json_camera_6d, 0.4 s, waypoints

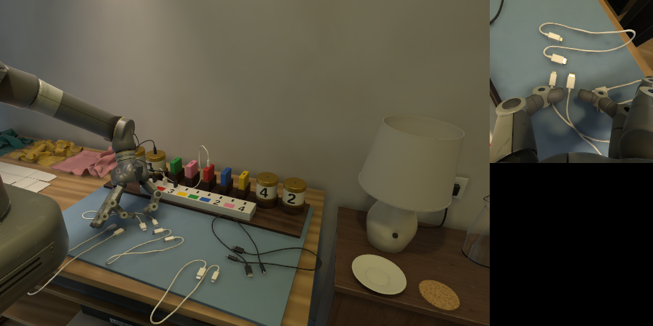R -329 165 943, 24 97 -3, -79 18 -59, 22, tips 0 -23 158, 30 123 159, 0 22 160, -30 125 157. Base. Camera 627, 4 -89 -45
{"arm": {"position": [-0.329, 0.165, 0.943], "rotation": [0.567, -0.164, -0.807, -0.787, 0.179, -0.590], "gripper": 0.022, "thumb": [0.000, -0.023, 0.158], "index": [0.030, 0.123, 0.159], "middle": [0.000, 0.022, 0.160], "ring": [-0.030, 0.125, 0.157]}, "base": [0.000, 0.000, 0.000]}

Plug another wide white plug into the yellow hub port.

{"arm": {"position": [-0.327, 0.187, 0.948], "rotation": [0.564, -0.161, -0.810, -0.791, 0.177, -0.586], "gripper": 0.022, "thumb": [0.000, -0.023, 0.158], "index": [0.030, 0.125, 0.156], "middle": [0.000, 0.022, 0.160], "ring": [-0.030, 0.125, 0.157]}, "base": [0.000, 0.000, 0.000]}
